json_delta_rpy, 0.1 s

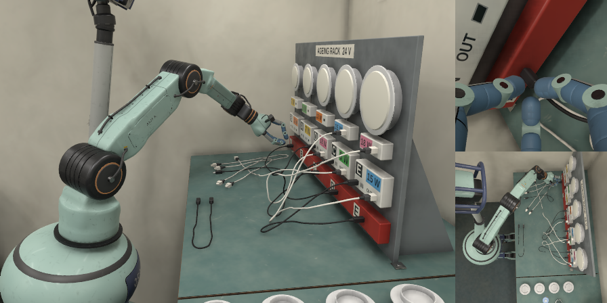R 556 504 886, 78 -1 -62, -62 -3 -78, 11, tips 0 -15 144, 11 6 143, -11 6 143. Base. Camera 251 -834 1252, 6 96 -29, 100 -7 -4

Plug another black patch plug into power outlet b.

{"arm": {"position": {"x": -14.3, "y": -8.8, "z": 8.7}, "rotation": {"roll": -1.5, "pitch": 0.3, "yaw": 4.8}, "grip": 0.17}}
